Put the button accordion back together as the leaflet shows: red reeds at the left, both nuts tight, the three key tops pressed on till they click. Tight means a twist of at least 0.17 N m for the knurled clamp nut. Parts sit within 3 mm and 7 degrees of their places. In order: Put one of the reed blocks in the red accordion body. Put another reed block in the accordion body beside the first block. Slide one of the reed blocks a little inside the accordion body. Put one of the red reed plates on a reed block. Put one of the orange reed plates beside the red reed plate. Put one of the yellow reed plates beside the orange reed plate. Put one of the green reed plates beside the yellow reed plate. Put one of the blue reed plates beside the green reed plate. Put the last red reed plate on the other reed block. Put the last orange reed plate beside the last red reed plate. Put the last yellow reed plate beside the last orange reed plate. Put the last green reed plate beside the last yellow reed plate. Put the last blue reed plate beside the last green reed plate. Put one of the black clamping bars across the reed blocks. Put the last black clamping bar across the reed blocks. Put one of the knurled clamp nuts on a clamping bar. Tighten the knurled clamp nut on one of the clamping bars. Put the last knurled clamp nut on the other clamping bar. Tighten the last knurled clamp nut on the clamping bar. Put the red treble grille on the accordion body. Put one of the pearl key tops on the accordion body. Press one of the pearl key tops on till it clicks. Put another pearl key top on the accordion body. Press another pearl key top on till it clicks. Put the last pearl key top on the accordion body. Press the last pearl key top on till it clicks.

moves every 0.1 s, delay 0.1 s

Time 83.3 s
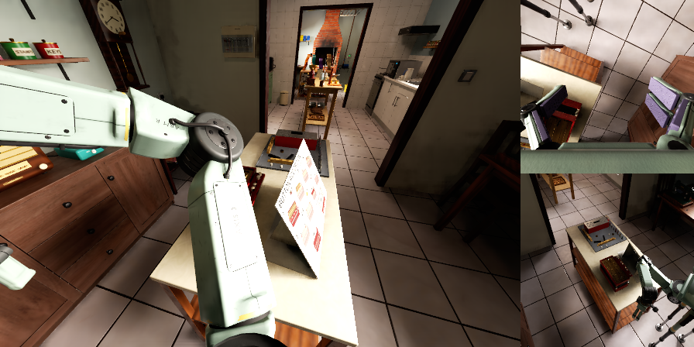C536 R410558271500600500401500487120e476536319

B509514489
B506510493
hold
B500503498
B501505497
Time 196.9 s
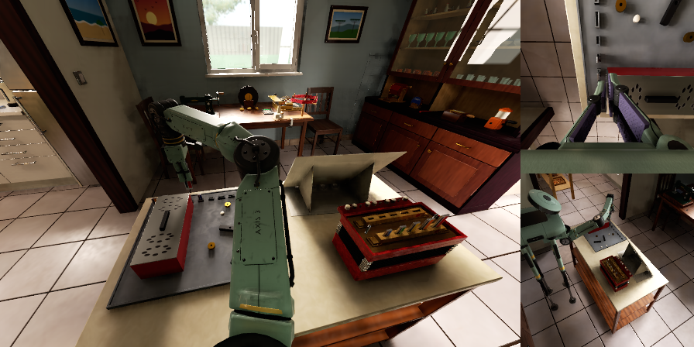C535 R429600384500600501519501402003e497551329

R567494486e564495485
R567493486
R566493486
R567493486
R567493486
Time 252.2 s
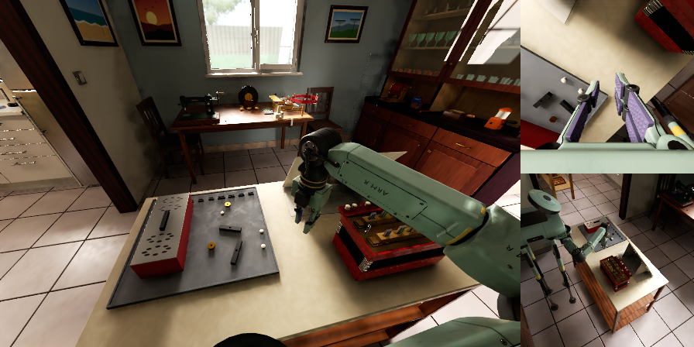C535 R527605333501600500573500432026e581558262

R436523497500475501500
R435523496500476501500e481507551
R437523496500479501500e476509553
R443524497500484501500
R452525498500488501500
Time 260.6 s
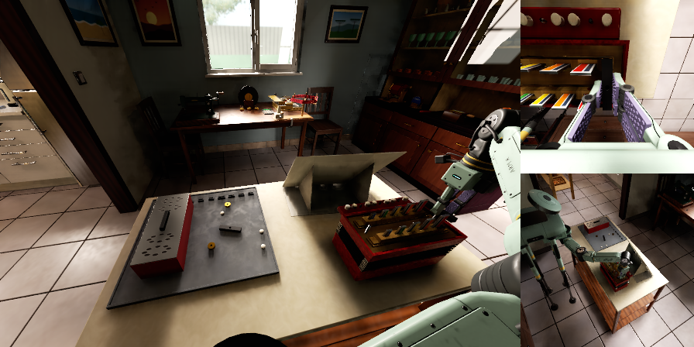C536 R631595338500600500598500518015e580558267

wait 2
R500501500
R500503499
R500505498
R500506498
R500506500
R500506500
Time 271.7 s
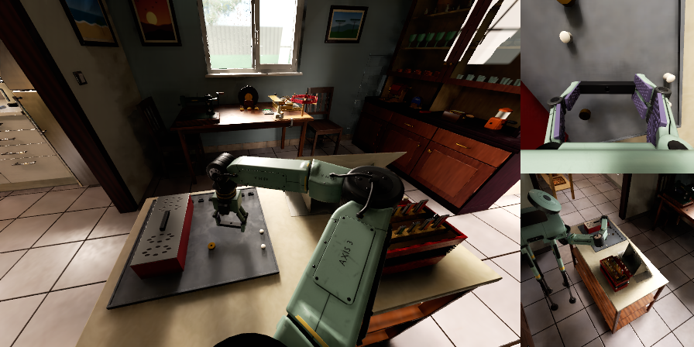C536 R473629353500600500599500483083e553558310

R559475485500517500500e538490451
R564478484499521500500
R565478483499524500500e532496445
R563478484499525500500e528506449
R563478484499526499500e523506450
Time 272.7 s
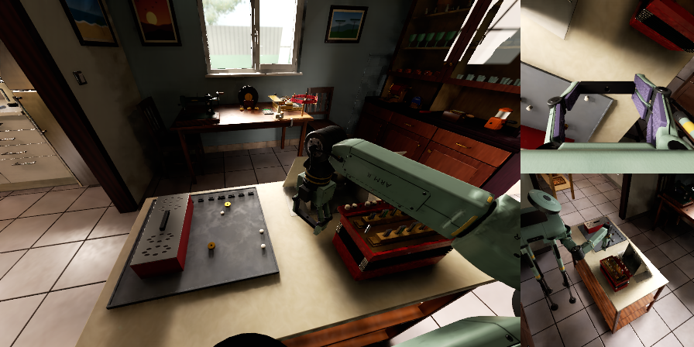C535 R538603336499600500555500417083e580551257

R563478485499521499500
R558483486499517499500
R553489487500514499500
R536500491500509499500
R521509495500505500500e503509494
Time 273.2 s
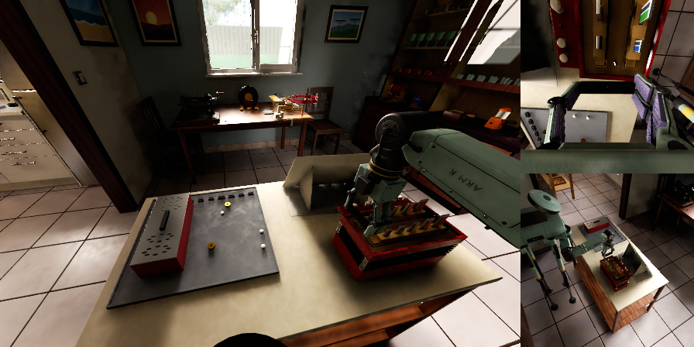C535 R569593328500600500522500403083e579549240

R509510499
hold
R500500500
hold
hold
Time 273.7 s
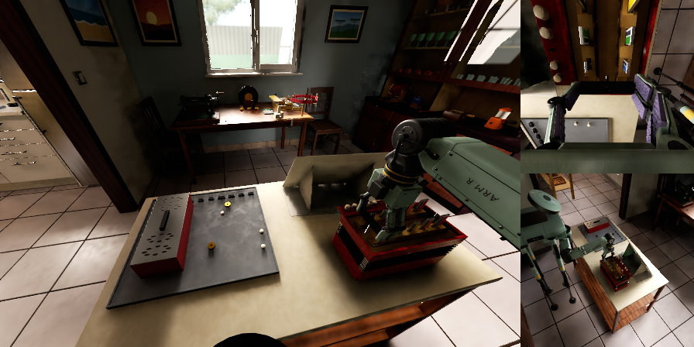C535 R575595327500600500518500402083e580551238

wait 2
R500501500
R500504500
R500505501
R500506501
R500506500
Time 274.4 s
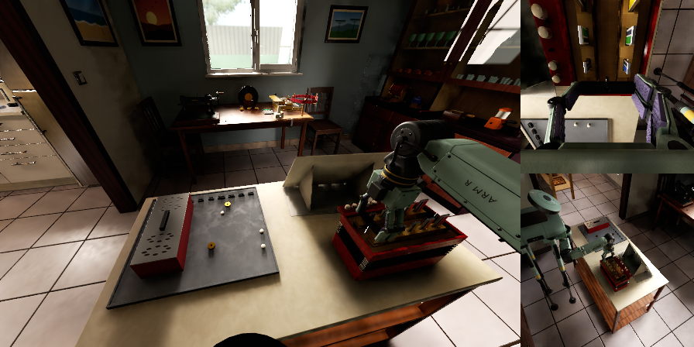C536 R575597327500600500518500402083e580552238

R500506500
R500506500
R500506500
R500506500
R500505500
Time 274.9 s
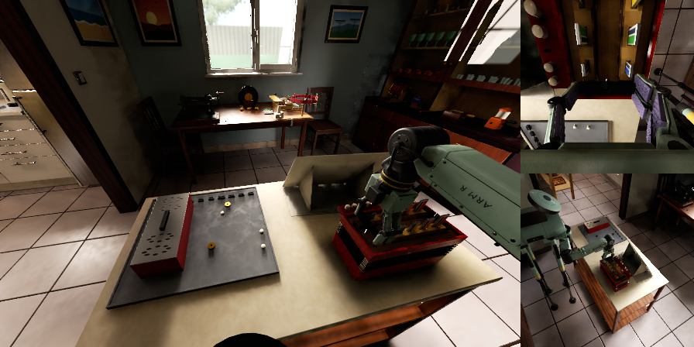C536 R575600327500600500518500402083e581553238

R500505500
R500506500
R500506500
hold
hold
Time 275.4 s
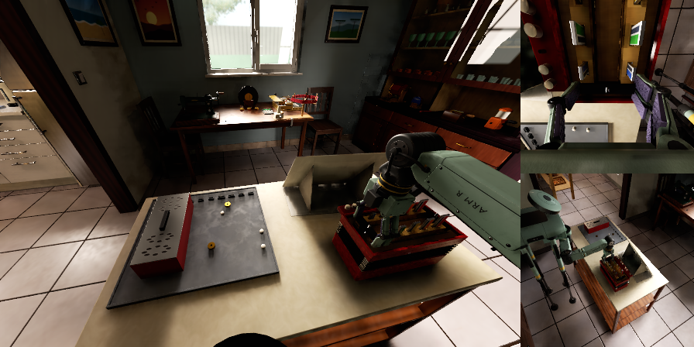C536 R575603327500600500518500402083e581554238

hold
R500500500500500500514
R500500500500500500509
hold
hold
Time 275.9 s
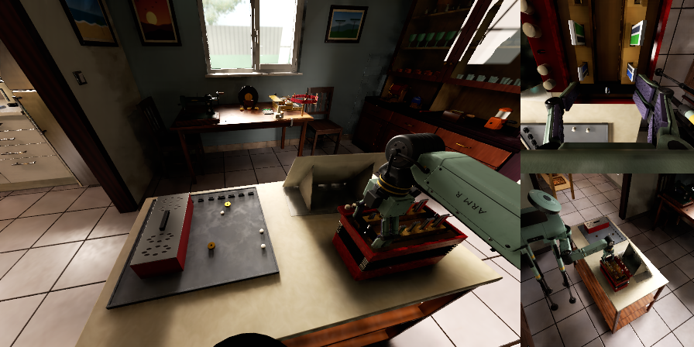C536 R575603327500600500518500402091e581555237

hold
hold
R500489500
R500478500
R499470500
R495470500500500500460
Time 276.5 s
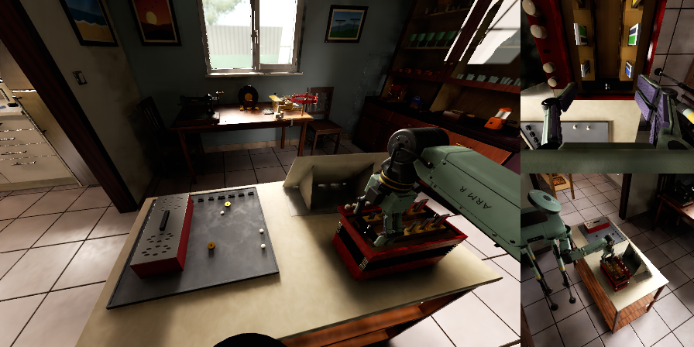C536 R575599327500600500518500402093e581552238

R481482501500500500460
R465498502499500500460
R450511504499500500460
R439516505500500500460
R434518505500500500466e500498520
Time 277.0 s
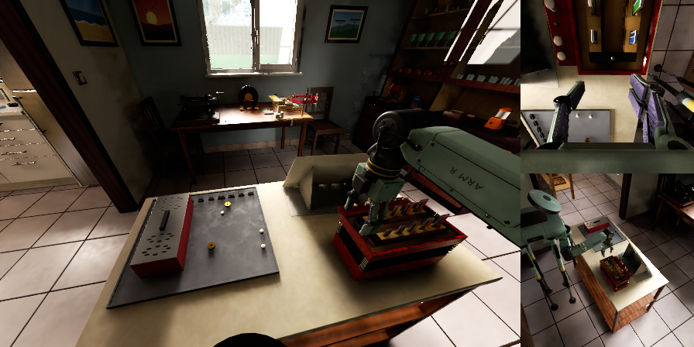C535 R562593328500600500518500402069e579547241

R434518504e504510530
R433518504e503511536
R436518504e498506539
R435518504e496510547
R433519505e491509553
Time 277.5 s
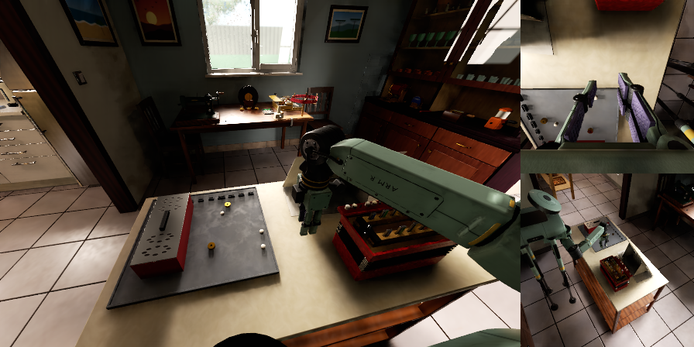C536 R527602330501600500518500402035e579548257

R433518505e484500553
R434518504501499501500e478497553
R433518504e474509560
R433518505e469511561
R434518505500500501500e461505557
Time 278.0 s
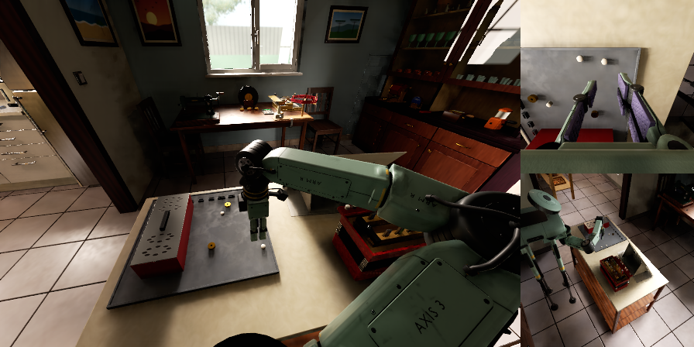C535 R492612333501600500519500402035e569551286

R435518505e455499552
R441520504e456501544
R450522504e460505537
R468522503
R483519502
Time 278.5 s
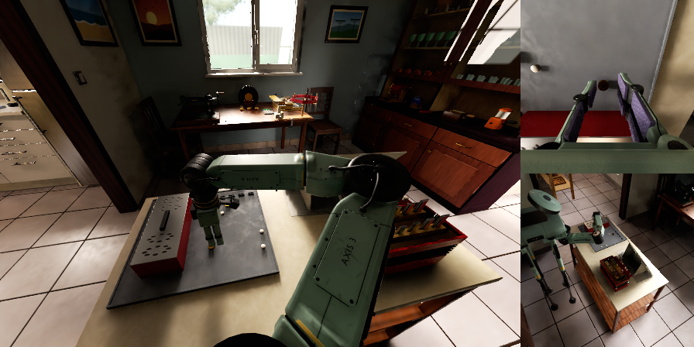C536 R460623335501600500519499402035e547552312

R494512501
hold
hold
hold
hold
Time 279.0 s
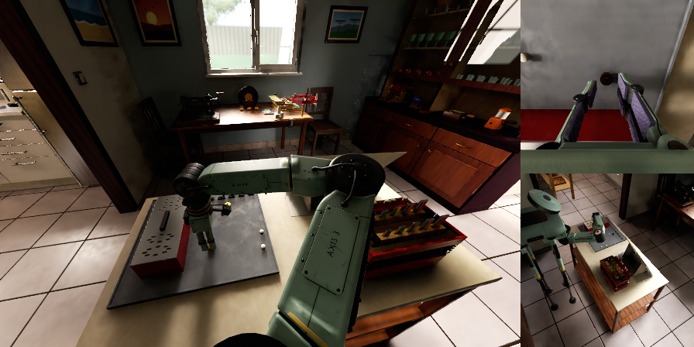C535 R456628335500600500519500402035e543555316

R501510501
R501519502
R500520501
R500515500
R500508499
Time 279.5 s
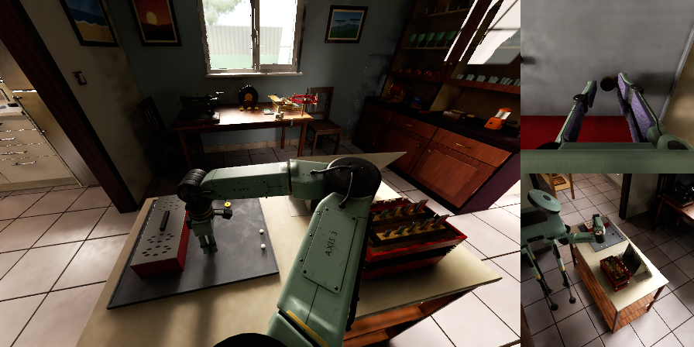C536 R456634336500600500519500402035e543557317

R500503500
hold
R500500500500500500481
hold
hold
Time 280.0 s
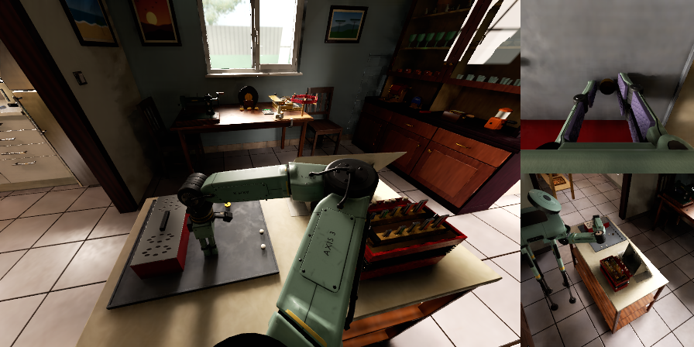C535 R456636336500600500519500402032e543558318

hold
hold
hold
hold
hold
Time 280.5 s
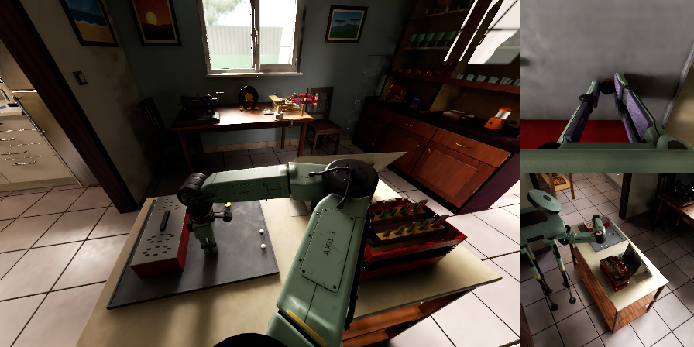C536 R456636336500600500519500402023e543558318

R501487500
R505474500500498500500
R522466501500494500500
R541467501500488500500e535494470
R555472501499482500500e545502461
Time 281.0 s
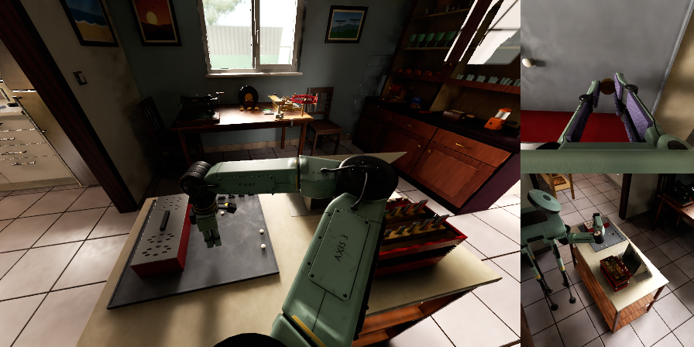C535 R462625336500600501525501403023e547554313

R562477501499477499500e547507456
R565480500499474499500e544510453
R566480501500471499500e539513453
R567480501500468499500e534516453
R567480501500467499500
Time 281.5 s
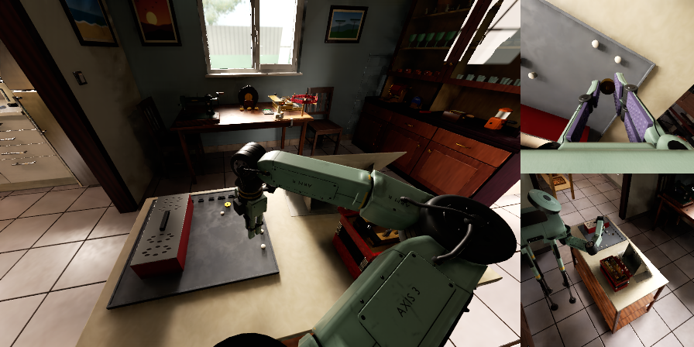C535 R495613336499600501565501424023e570558290

R566480501499465499500e521503454
R566480501499463499500e515495456
R566480501500462499500e511490456
R567479501500461499500e506484458
R567479501500460499500e503484463
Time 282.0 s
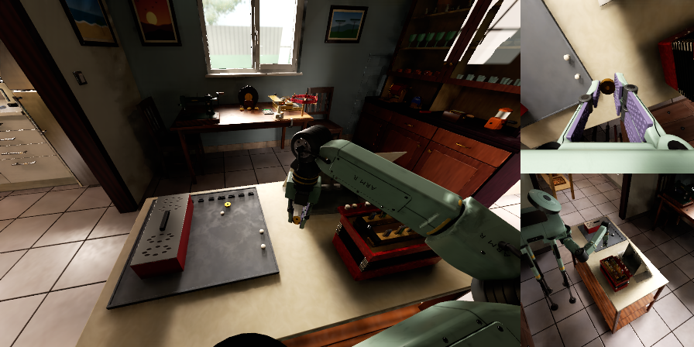C536 R530602336499600500598501480023e581560266

R566479501500460499500e501488471
R565480501500461499500e501493478
R567480501500461499500e499492483
R565481501500462499500e500497490
R566483501500462499500e498493494
